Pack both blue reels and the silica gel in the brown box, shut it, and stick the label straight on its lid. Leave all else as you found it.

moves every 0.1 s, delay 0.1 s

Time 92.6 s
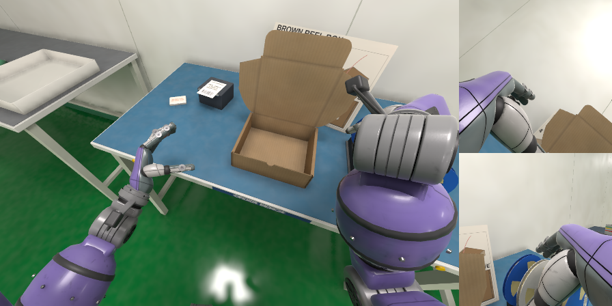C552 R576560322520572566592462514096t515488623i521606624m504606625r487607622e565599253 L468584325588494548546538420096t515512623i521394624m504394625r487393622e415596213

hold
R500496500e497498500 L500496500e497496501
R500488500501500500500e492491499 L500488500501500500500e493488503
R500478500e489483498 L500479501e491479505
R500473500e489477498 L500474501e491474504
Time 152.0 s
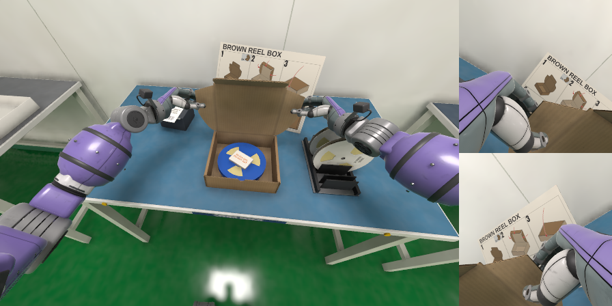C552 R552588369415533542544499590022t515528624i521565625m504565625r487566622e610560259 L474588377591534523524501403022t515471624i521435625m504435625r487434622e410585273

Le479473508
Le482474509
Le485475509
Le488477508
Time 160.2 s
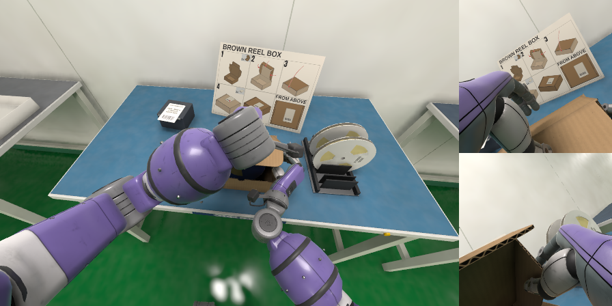C552 R538609338489521597591463518001t516537625i521554626m504551624r488552620e563606227 L513587333504597525490525404054t515488624i522419625m504419625r487418622e446587289

Rt500499500i501502500m500502500r500502500
R499501499t500498500i501502500m500503500r500503500 L501502500
Rt500497500i500502500m500503500r500504500
R500499498t500495500i500507500m500506501r500506500
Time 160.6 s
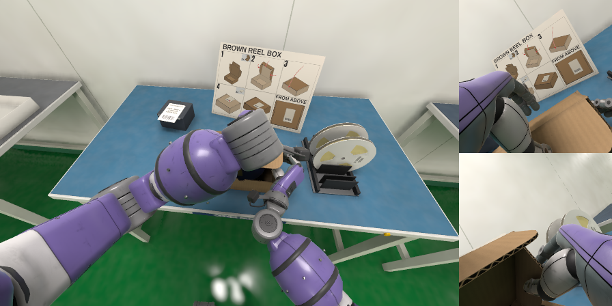C552 R537609338489521597591462519005t516535625i522557627m504553624r488554620e564606227 L514589333503597524489524403054t514488624i522419625m504419625r487418622e447587288

R501497493499500500500t499491500i500513500m500511501r500509501 Lt501501500
R503496485498499500500t499494500i499509499m500510501r500510501
R505495476498499499500i499503499 Lt502501501
R505495471497498498500t500501500i499497499r500503500
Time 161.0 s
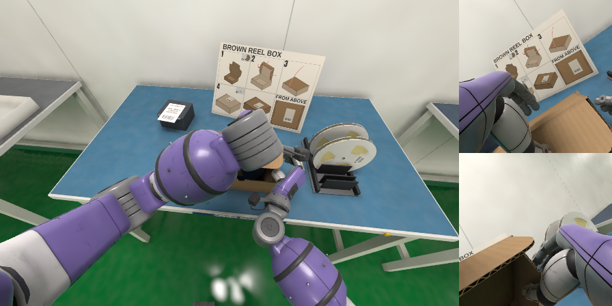C552 R538608334488523597591463520023t515528625i522568626m504563625r488563621e565606224 L514589333503597524490524403054t514488624i522419625m504419625r487418622e447587288

R504498474495497497500t500497500i500502500m500504501r500504500
R503503482493496495500m500504500 Lt501500500
R503509495491494492500i500503500 L500502500501500500500
R504512505489492490500 L500503499t500499499
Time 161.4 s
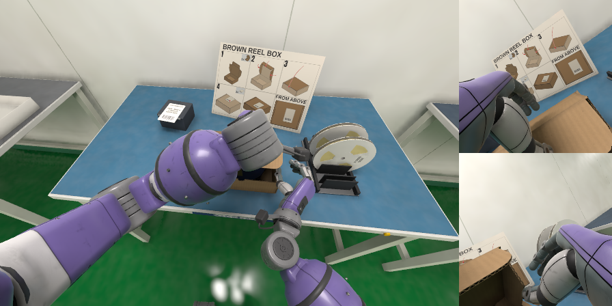C552 R539608324485530594588460527028t515526625i521569626m504568625r488569621e571603215 L514589333503597524490524403055t516489625i522419625m504419625r487418622e447587288

R507510515487491490500e523493512 L500506497502500500500
R511505520486491491500e525491518 L500509496503500500500i499500500
R514500525484491492500e527489524 L499511496503500500500t499500500
R515496528484491492500e528487530 L499511496503500499500m500501500
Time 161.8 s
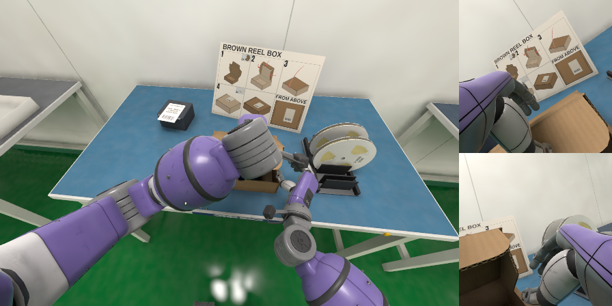C552 R542613329480549585577455545030t515524625i521570626m504569625r488569621e580600219 L514591332503596526489527404053t516487624i521419625m504419625r487418622e445588287

R515494532484490493500 L499512496504500499500
R514492536483490494500 L499512496504500500500t499499500m500499500r500501500
R511492538483491495500 L499511497504500500500i500501500m500501500
R507492541482491496500e513478552 L499512496504500500500m499500500
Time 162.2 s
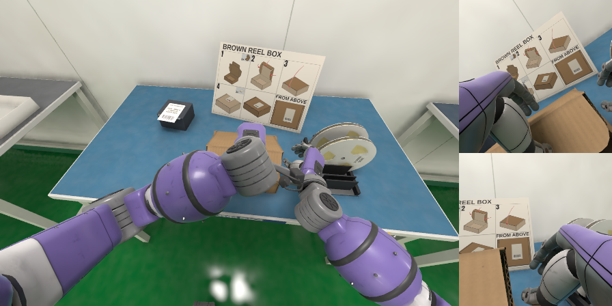C552 R549611343475571565564462567030t515524625i521570626m504569625r488569621e592592238 L514595330504595532490532406053t515487624i521419625m504419625r487419622e442591283

R501494545482492496500e505477556 L499511496504500499500m500501500
R495495548481492497500 L499511497503500499500
R487499548481492498500 L500508499t500499501
R481502549482493498500 L500505499501500500500
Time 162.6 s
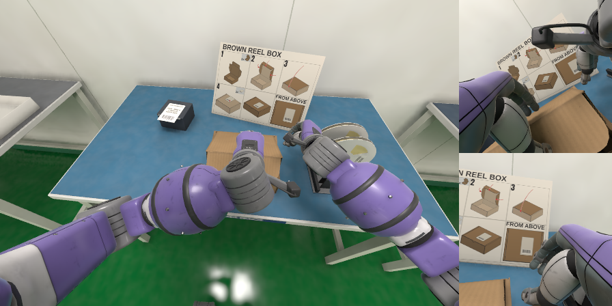C552 R548609362473587541553478582030t515524625i521570626m504569625r488569621e590583263 L514600329504593536490536407052t515487624i521420625m504420625r487419622e440593280

R475505548484494498500 L500503499
R472509542486495499500
R477514528489497499500
R484519515493498499500 Lt499499500
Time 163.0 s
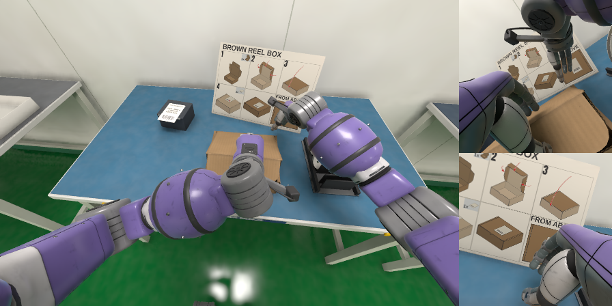C552 R540611378472594520546495589030t515524625i521570626m504569625r488569621e577576280 L514601328504593537490537408052t515487625i521420625m504420625r487419622e439593280

R492523504
R496523497
R499518495 Lt499499499
R499511496
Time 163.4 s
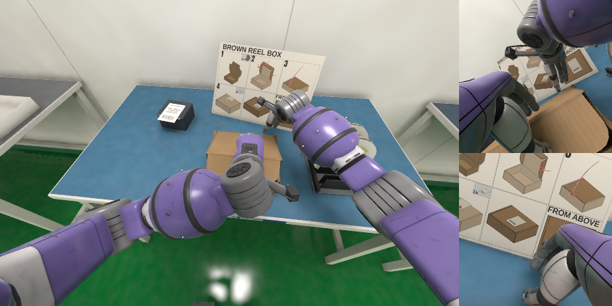C552 R535621381473595513544500590030t515524625i521570626m504569625r488569621e570577283 L514601328504593537490537408052t515486625i521420625m504420625r487419622e439593280

R500506498
R500503499
hold
Rt499498500
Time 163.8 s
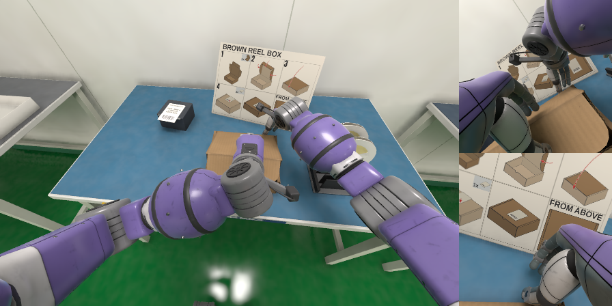C552 R535623380473595514545500589029t516526624i521570626m504569625r488569621e570577282 L514601328504593537490537408052t515487624i521420625m504420625r487419622e439593280

Rt498498500 Lt500498500r500501500
R499501500 L500501501501500500500t500494500i500503500m500501500
R498501500500499500500t498497500 L500502501502500500500t501490500i500505500m500502500r500503500
Rt498496500 L500504501503500500500t501485498i500507499m500504499
L499505502504500500500t501489499m500504500r500503500
L499505502505499499500t501487498i500506499m500505500
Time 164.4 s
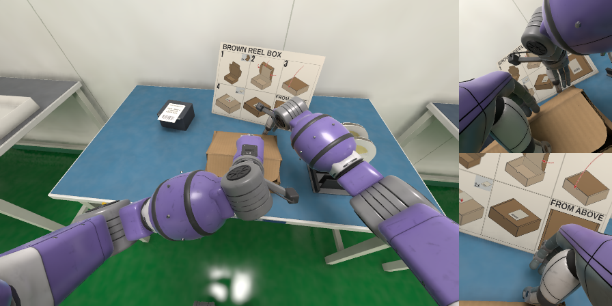C552 R535622380472595513544500590028t515527624i521570626m504569625r488569621e570577283 L514602328504592539490539409042t515481624i521426625m504423625r487422622e438594279

Rt498494501 L499505502507499499500t500495499i500502500m500502500r500506500
L500506503510500499500t500496500e492501497
Re503498501 L500507503514500499500e490501496
Rt498494500 L499507503515500499500
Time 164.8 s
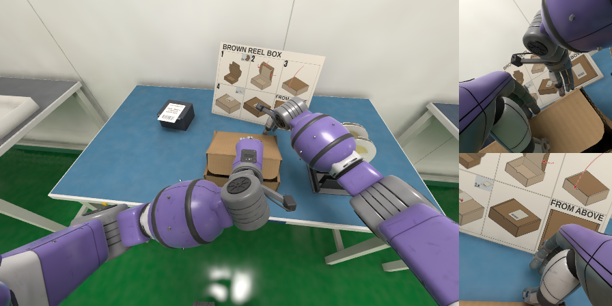C552 R535622380472595514544500590028t515526624i521570626m504569625r488569621e570577283 L514603329505588548491548413039t515480624i521427625m504425625r487427622e437594277

Rt499493500 L499507502515500498500
L499509501513500498500
Rt499492501 L499512500510500499500
L499515498508499500500
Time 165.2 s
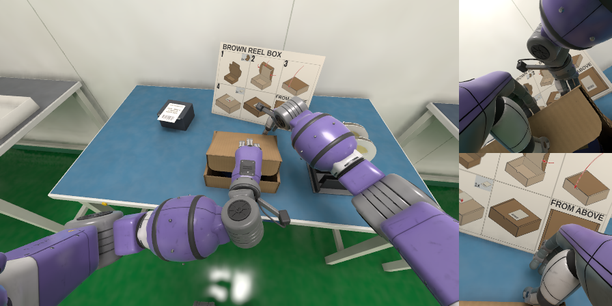C552 R535622380472595513544500590028t515527623i521570626m504569625r488569621e570576283 L514605329507575565492566425036t515478624i521428625m504425625r487428622e433596273

Rt499491501 L499516498507499499500
Rt499491501 L500513498505500499500
hold
hold
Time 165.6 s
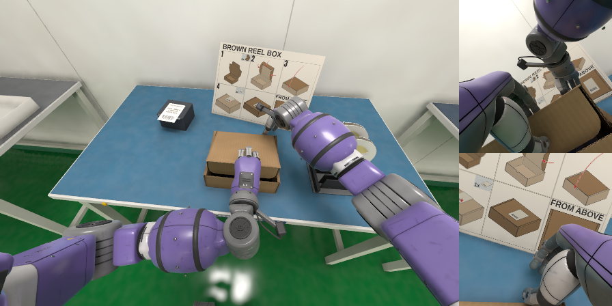C552 R535622380472595513544500590029t515526624i521570626m504569625r488569621e570576283 L514610328508570571493571430035t515477624i521428625m504425625r487428622e433597271

Rt499491501
R500500500 L500500500
Rt499490502
hold
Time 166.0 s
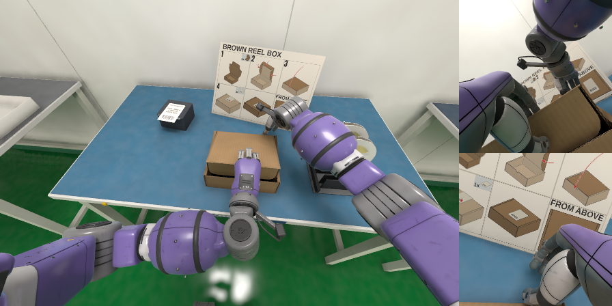C552 R535622380472595513544500590030t515524624i521570626m504569625r488569621e570576283 L514610328508570571493572430036t515477624i521427625m504425625r487428622e433597270

hold
hold
R498501498t498493500 L499505502502500500500
L499510501504500500500
R498502498 L499510501
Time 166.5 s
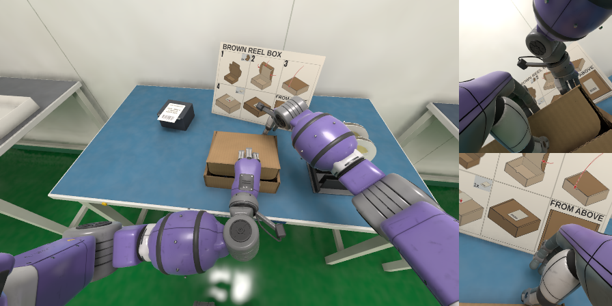C552 R535622380472595514544500590030t515524625i521570626m504569625r488569621e570576283 L514611328508569572493573432036t515477624i521427625m504425625r487428622e432598270

L499507501502500500500
Rt499491500 L500504501502500500500
hold
hold
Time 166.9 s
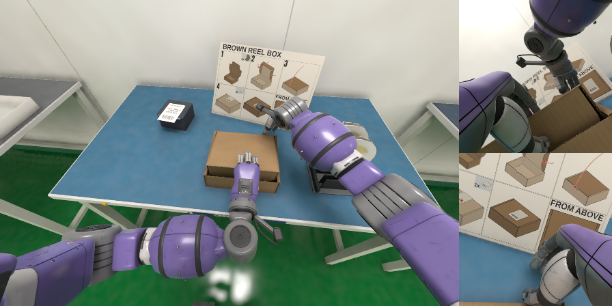C552 R535622380472595513544500590029t515525625i521570626m504569625r488569621e570577283 L514613327508567574493574434036t515477624i521427625m504425625r487428622e432598269

hold
L499500501498500500500
Rt499490501 L499500501495500500500
L499501500490500501500t500499500
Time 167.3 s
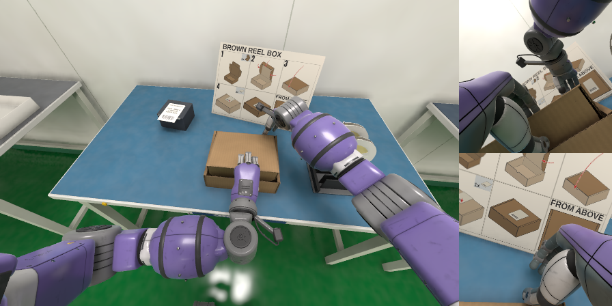C552 R535622380472595513544500590029t515525624i521570626m504569625r488569621e570576283 L514613327508567573493574433036t515477624i521427625m504425625r487428622e432598269

L499501498486499502500t500501500i500499500
Rt499490500 L499501497483500502500t500501500i500499500m500498500r500499500e503498505
L500502496483500502500t500499500i500501500m500499500
R499501499t499494500 L500504496486500502500i500499500m500499500r500499500
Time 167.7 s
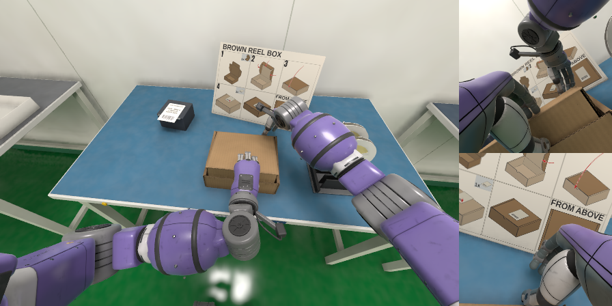C552 R534623380472595513544500590034t515520624i521570626m504569625r488569621e570577283 L513614325506582557492558419039t515479624i521426625m504424625r487427622e433597270

Rt499496501 L500508496489500501500t500503500i500496500m500496500r500496500
Rt499498501 L500511497492500501500t500508500i500492500m500493500r500490500
Rt499499500 L500514497t500508500i500492500m500493500
Rt499500500 L500513499498500500500t500506500i501493501m500494501r500495500
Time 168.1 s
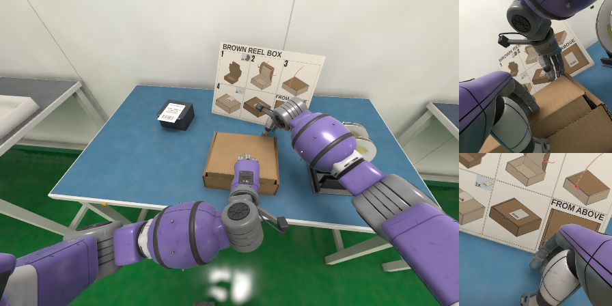C552 R534623380472595513544500590035t515519625i521570626m504569625r488569621e570577283 L513618323505589545491545411049t515484624i520420625m504418624r487420622e434598270

Rt499501500 L500512500
Rt499501500 L500509500499500500500e498499501
Rt499502500 L500509500t500501500i500501500
Rt500502500 L500506500i500503500m500501501
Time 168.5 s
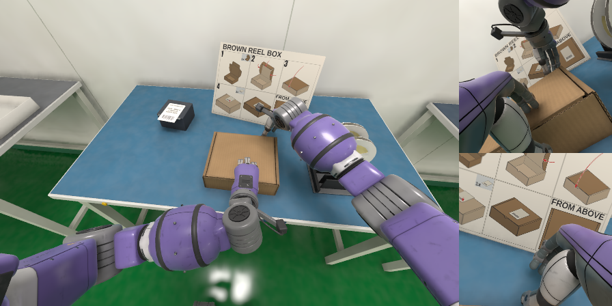C552 R534623380472595513544500590034t514521625i521570626m504569625r488569621e570577283 L513622323505590544491544411059t515487624i521414626m504413625r487418622e434598269

Rt500503500 L500504500i500503500m500502501
Rt501502500 L500503500i500503500
Lm500503500
Li500503499m500504500
hold
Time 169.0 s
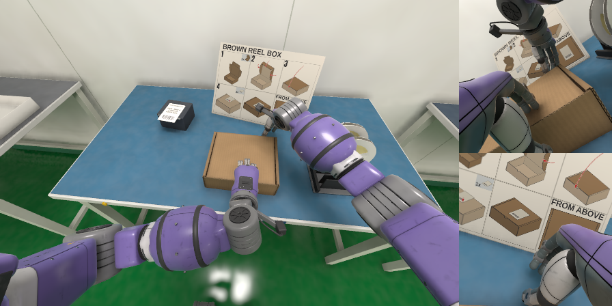C552 R534623380472595514544500590031t515524625i521570626m504569625r488569621e570577283 L513623323505589544491545411057t515488624i521418625m504414625r487418622e434598269

L500502500t500497500i500503500r500503500
R501495501 L500498499t500492500i500508500m500508500r500509500
R501490501t500504500i500497500m500498501r500498500 L499492499t500488500i500512500m500512500r500512500
R502482500501499500500t500506500i500494500m500496501r500496500 L496483499500500500500t500489500i500512500m500512499r500512499
R502479498502496500500t500506500m500495500r500496500 L491476501502501500500t500492500m500512499r500506499
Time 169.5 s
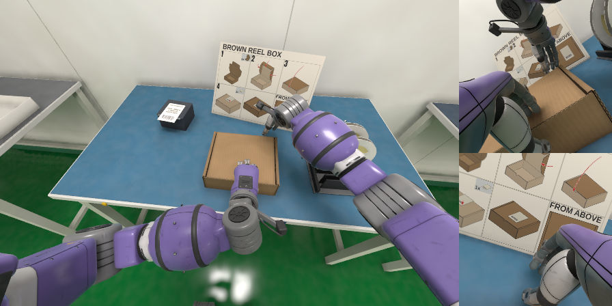C552 R535620380472595514544500590028t515526625i521568626m504569626r488568621e571576283 L513621323504590544491544411039t515479624i521427625m504423626r487428622e434598269

R503480496503492499500t500506500i500494500m500494500r500496500 L482475506504501499500t500498500i500504500m500505500r500504500
R504486493504488498500t500503499i500498499m500498499r500495500 L473480512506500499500t500498500i500504500m500504500e471488505
R504489490506484498500t501507498i500495499m500497499 L463487518508501499500t501500500i500501500m500499500r500501500e460483503
R505492489507482498500t500502500i500499500 L457493522509501499500t501495499i500502500m500502500e453479497
